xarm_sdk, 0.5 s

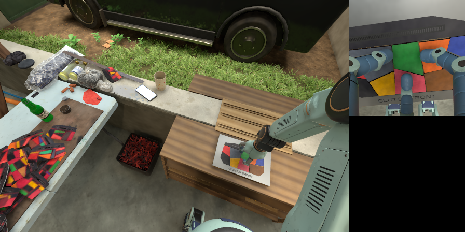R 407 -1 38, 1 0 -100, -55 -83 0, 41, tips 0 -30 146, 25 15 146, -22 13 146. Base. Camera 33 239 808, 49 22 -84, 42 -91 0
arm.set_servo_cartesian([406.8, -0.9, 37.8, -179.9, -0.5, -33.5])
arm.set_gripper_position(243)
arm.move_thumb(0.0, -30.2, 146.2)
arm.move_index(25.3, 14.5, 145.7)
arm.move_middle(-22.2, 12.6, 145.7)
base.move(0.0, 0.0, 0.0)

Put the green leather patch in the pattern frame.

arm.set_servo_cartesian([406.8, -0.9, 48.6, -179.9, -0.5, -33.5])
arm.set_gripper_position(278)
arm.move_thumb(0.0, -36.0, 146.3)
arm.move_index(30.2, 17.7, 146.7)
arm.move_middle(-28.2, 16.2, 146.4)
